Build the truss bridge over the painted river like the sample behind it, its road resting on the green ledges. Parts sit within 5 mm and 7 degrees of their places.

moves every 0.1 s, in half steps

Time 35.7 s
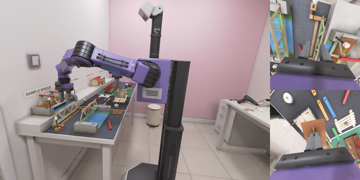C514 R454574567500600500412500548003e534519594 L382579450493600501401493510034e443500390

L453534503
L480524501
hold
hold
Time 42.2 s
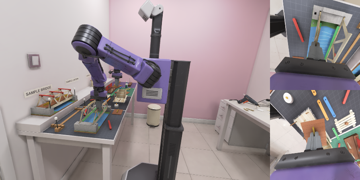C514 R454573567500600500412500548003e534519594 L441588445497600500401497510003e452489374

hold
hold
L499500498500500503518
hold
hold
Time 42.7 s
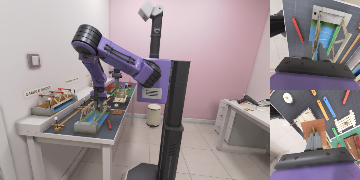C514 R454574567500600500412500548003e534519594 L441588444496600500401496510021e452488374

hold
hold
hold
hold
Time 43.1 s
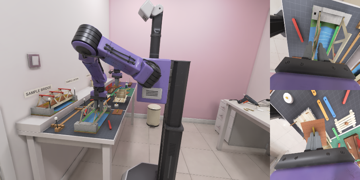C514 R454574567500600500412500548003e534519594 L441588444496600500401496510021e452488374

hold
R494500477500496500500 L500476500
R487500451499494498500e469448497 L497452497e517484480
R479500416497488500500 L486434483
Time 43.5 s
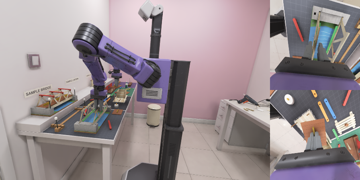C514 R453574564500600500411500546003e532515594 L441585445496600500401496510021e453487373

R474502391496486501500 L472432463500500497500
R470502374494482502500 L449446436
R469502367494482502500 L432464416e538518424
R468502365493482501500 L419482401e535534424
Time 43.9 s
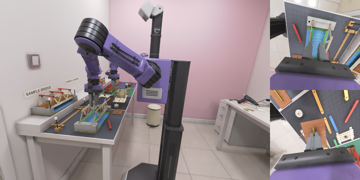C514 R449574544500600498407500538003e517501590 L433575436497600500401497510021e460486362

R468504365493482501500 L415494396499500498500e532538432
R469504367493482501500 L416500393e529536444
R469504367494482502500 L416500393499500498500e525536453
R469502370494482502500 L414500395e520532462
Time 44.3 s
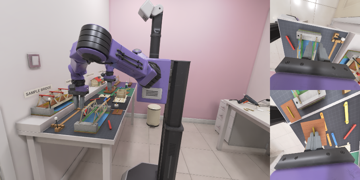C514 R443575522500600496404501528003e499493581 L419574417498600501401498510021e465493351

R468502368493482504500 L413500393499500498500e514528473
R468502368493482504500 L413502393e507526481
R469504370494482502500 L413502393e503524487
R471510378494484502500 L413502393e496520495
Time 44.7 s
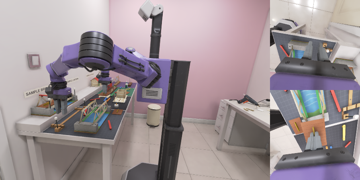C514 R438575499500600493401501517003e483491568 L404574399499600501401499510021e467498347

R474516391494486502500 L414500395499500498500e490516503
R481520422494490502500 L419500401e482516510
R489522452 L427498413
R495516478498496501500 L443498433
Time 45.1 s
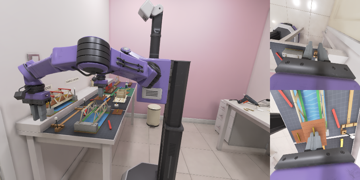C514 R434578485500600491401501511003e474493557 L391574383500600501401500510021e465501348

L461498454
L481500477
hold
L497500500
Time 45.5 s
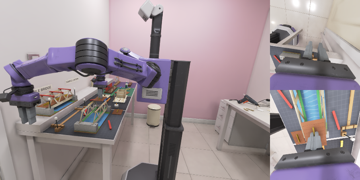C514 R434580483499600490400500509003e473494556 L385574375500600500401500510021e463502350

hold
hold
L500500500
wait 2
R500512497500502500500
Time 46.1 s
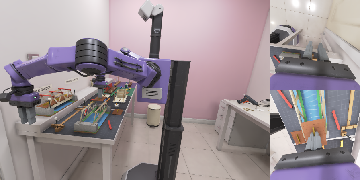C514 R434580483499600490400500509003e473494556 L385574375500600500401500510021e463502350

R500528494
R502548496
R500560497
R500566500
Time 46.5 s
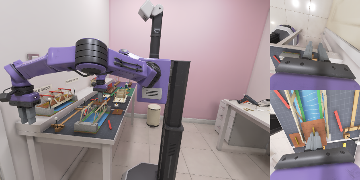C514 R434588482500600491401501510003e471497555 L385574375500600500401500510021e463502350

R501564502
R501550502
R500536500
R500524503
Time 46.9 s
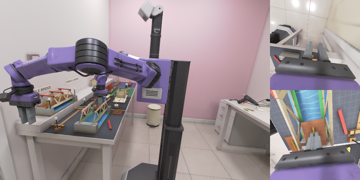C514 R434596482499600490401500510003e468502554 L385574375500600500401500510021e463502350

R501514504
hold
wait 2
R500500500
hold
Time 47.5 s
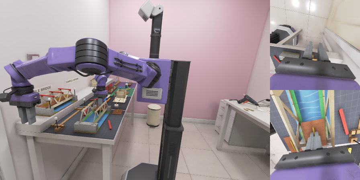C514 R434598483499600490401500510003e468503554 L385574375500600500401500510021e463502350

R500500500500500500514
hold
hold
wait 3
R500476500
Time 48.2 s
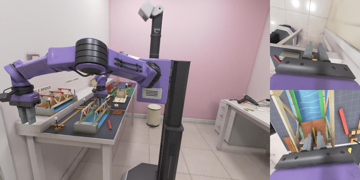C514 R434598483499600490401500510017e468503554 L385574375500600500401500510021e463502350

R500452500
R500420500
R504406502
R519412507
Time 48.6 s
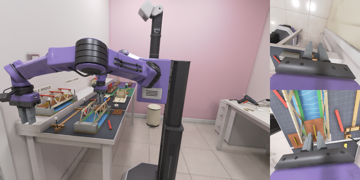C514 R434587483499600490401500510017e471497556 L385574375500600500401500510021e463502350

R543432514503498500500
R574458526504498499500
R599478534507498499500
R614500540509498498500
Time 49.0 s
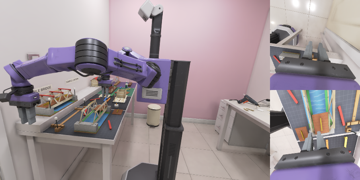C514 R445577487499600492400500509017e478491562 L384574375500600500401500510021e463502350

R613520538509498498500
R599548534509498498500
R581574528
R555592519506500498500
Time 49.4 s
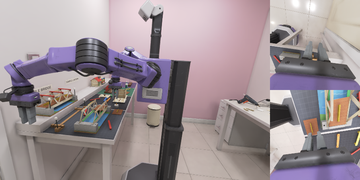C514 R462584493499600497400499508017e482491567 L385574375500600500401500510021e463502350

R532596513506498498500
R514578504
R504556502
R503528500
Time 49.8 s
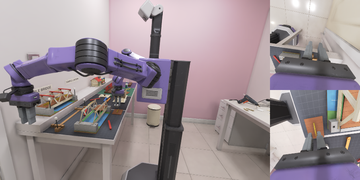C514 R466598494500600500400500507017e476497564 L384574375500600500401500510021e463502350

R501512502
hold
R500500500
hold
hold
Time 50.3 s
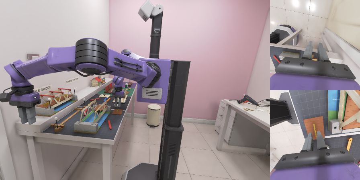C514 R466600494500600500400500507017e476497563 L385574375500600500401500510021e463502350

hold
R499514498501502502500
R499530498
R499544498
R499546498
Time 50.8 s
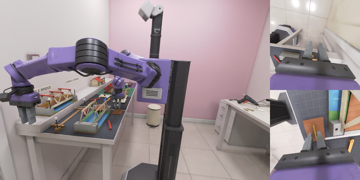C514 R466604494500600500400500508017e474500562 L385574375500600500401500510021e463502350

R499540498
R502530499
R500518500
hold
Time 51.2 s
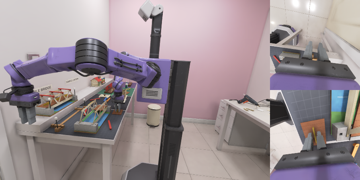C514 R466610494500600500400500508017e471503560 L385574375500600500401500510021e463502350

hold
R500500500500500500483
hold
hold
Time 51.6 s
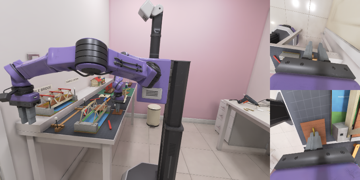C514 R466610494500600500400500508003e471503560 L385574375500600500401500510021e463502350

hold
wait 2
R500474500
R500446500
R500410500
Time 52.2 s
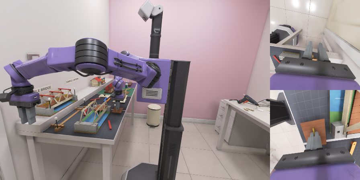C514 R466604494499600500400499508003e473501561 L384574375500600500401500510021e463502350

R499388498
R491378486
R482382473
R469398448502502499500
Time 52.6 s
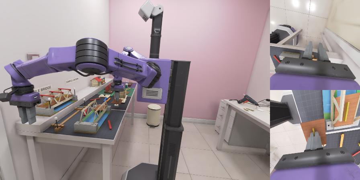C514 R464584491499600500400499508003e480491564 L385574375500600500401500510021e463502350

R458420428
R446448407
R437472394
R430488386497500500500
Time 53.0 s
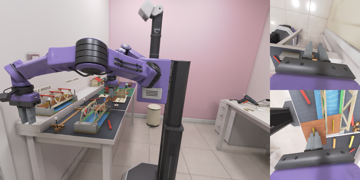C514 R455575475500600501400500509003e474487552 L385574375500600500401500510021e463502350

R429496385
R429500385
R429502385
R428500383498502501500
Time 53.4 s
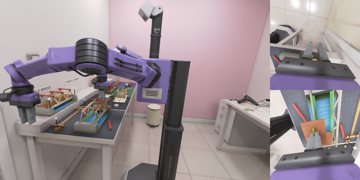C514 R442575455501600501400501509003e465490533 L385574375500600500401500510021e463502350

R429502385
R433508392
R440516404
R456522429
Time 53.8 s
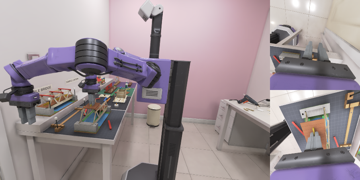C514 R431576437501600501401501510003e462497513 L385574375500600500401500510021e463502350

R472524458
R487518482
hold
hold
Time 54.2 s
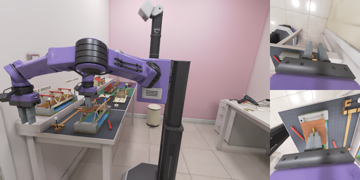C514 R429579433500600500401500510003e462501507 L385574375500600500401500510021e463502350

hold
hold
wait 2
R498514501
R500528503
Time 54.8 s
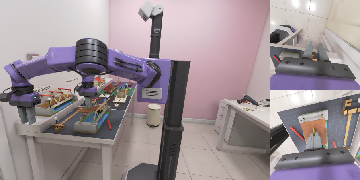C514 R429580433500600500401500510003e462501507 L385574375500600500401500510021e463502350

R500548503
R501560502
R500566500
R500564500e497530490
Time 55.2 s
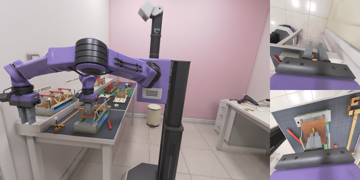C514 R429591433500600500401500510003e461507506 L385574375500600500401500510021e463502350

R500552500
R500538500
R500524497
R500514497
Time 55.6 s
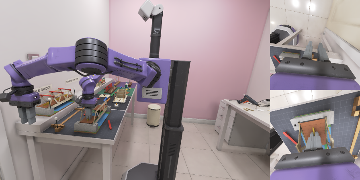C514 R429597433500600500401500510003e461510504 L385574375500600500401500510021e463501350

R500508497
hold
hold
R500500500500500500514
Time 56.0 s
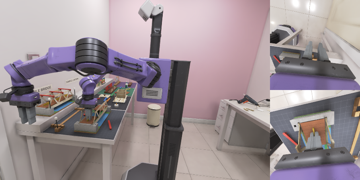C514 R429598433500600500401500510003e461511504 L385574375500600500401500510021e463501350

hold
hold
hold
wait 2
R500474500
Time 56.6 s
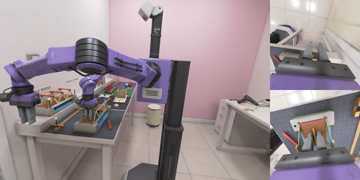C514 R429598433500600500401500510017e461511504 L385574375500600500401500510021e463501350

R500446500
R498414501500502500500
R502402506500506500500
R507412530500516500500
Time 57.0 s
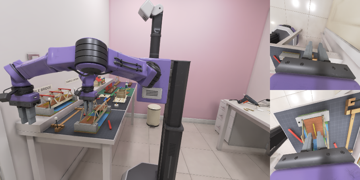C514 R429584433500600500401500512017e461504506 L385574375500600500401500510021e463501350

R513434559500530500500
R520462595500544500500
R525482620500554500500
R529494635502558499500e518462621
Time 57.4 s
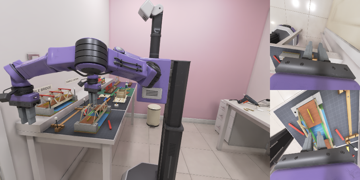C514 R432577449499600500407499537017e462496521 L384574375500600500401500510021e463501350

R532500638502560499500e528466623
R533500639502560499500e536472621
R533502639500560497500e545478622
R532502640500560497500e553484620
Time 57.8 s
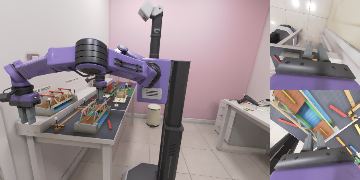C514 R437577473499600499426500567017e468490542 L385574375500600500401500510021e463502350

R532502640500560497500
R532502640502560499500
R532502640502560499500
R530502639502560499500
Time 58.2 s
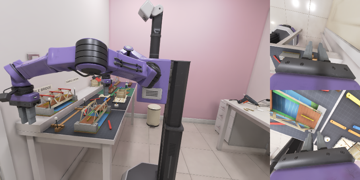C514 R443577497499600499454500589017e480489563 L385574375500600500401500510021e463502350

R530502639502560499500
R532502640502562499500
R532502640502562499500
R532502640502560499500
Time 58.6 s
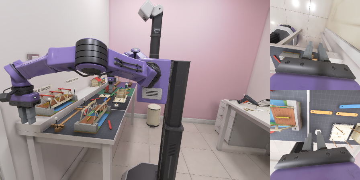C514 R448577521499600499489501599017e498492579 L385574375500600500401500510021e463502350

R532502638502560499500
R532502638502560499500
R530502639503560497500
R532502640503560497500
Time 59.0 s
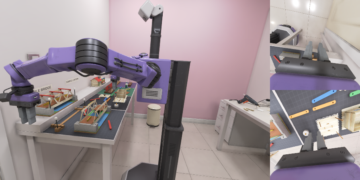C514 R453576545499600499525501597017e519502591 L385574375500600500401500510021e463502350

R530502639503560497500
R532504638502560499500e600650513
R532504638502560499500e586644496
R533504639502562499500e571614485
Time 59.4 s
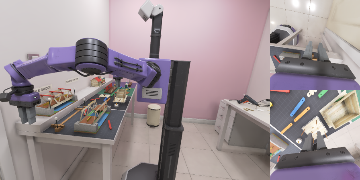C514 R458576569498600499557502582017e537525594 L385574375500600500401500510021e463502350

R536504642502562496500e557582481
R535504641502562496500e541550484
R535504641502560496500e531532487
R533504642503560497500
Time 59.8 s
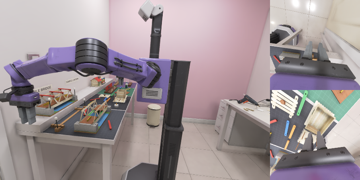C514 R463577593499600499582501557017e545537591 L385574375500600500401500510021e463502350

R533502642503560497500
R533502642503560497500
R533502642502560499500
R530508639502560499500
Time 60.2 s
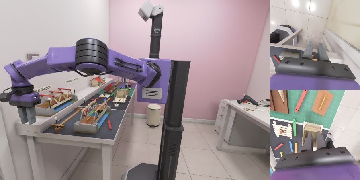C514 R468577617499600499597501524017e547538590 L385574375500600500401500510021e463502350

R529518635502560499500
R528542620503558497500
R524568603503556497500e481488505
R518590574503554497500e485486504
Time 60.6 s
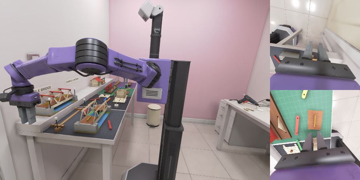C514 R472585636500600499600500490017e543536591 L385574375500600500401500510021e463502350

R512600545503550500500e488490505
R506586523503536500500e494490502
R503564510503520500500
R504536505
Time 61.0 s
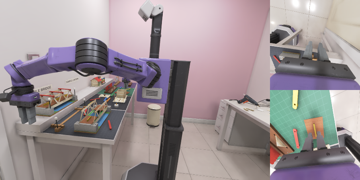C514 R473598640500600500596500471017e542534592 L385574375500600500401500510021e463502350

hold
R501504502500502500500
hold
hold
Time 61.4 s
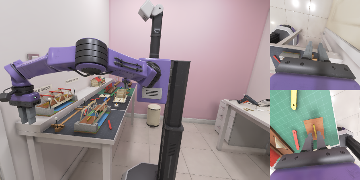C514 R474600641500600500595500470017e541534592 L385574375500600500401500510021e463502350

hold
hold
R500516497
R499530496
R499544496e496492501
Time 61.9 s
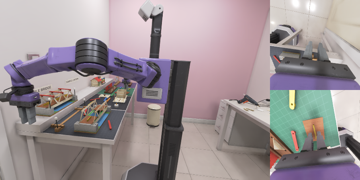C514 R474603640500600500595500470017e541534592 L385574375500600500401500510021e463502350

R499546498501502502500e494490502
R500540500e490494503
R498530501
hold
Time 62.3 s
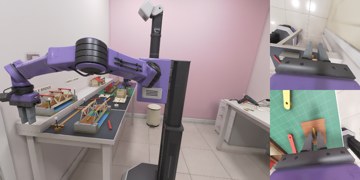C514 R473609640500600500595500469017e540533592 L385574375500600500401500510021e463501350

R500508500
hold
R500500500500500500483
R500500500
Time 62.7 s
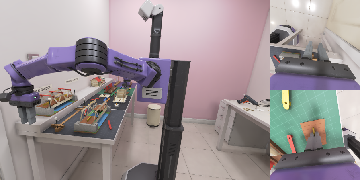C514 R473610640500600500595500469003e539533592 L385574375500600500401500510021e463501350

hold
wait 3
R500474500
R500444500
R500406497
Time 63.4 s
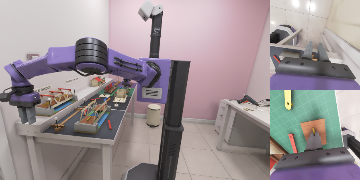C514 R473606640499600500595501469003e540533592 L385574375500600500401500510021e463501350

R500382494
R496372480499498498500
R492378462499496498500
R485398432
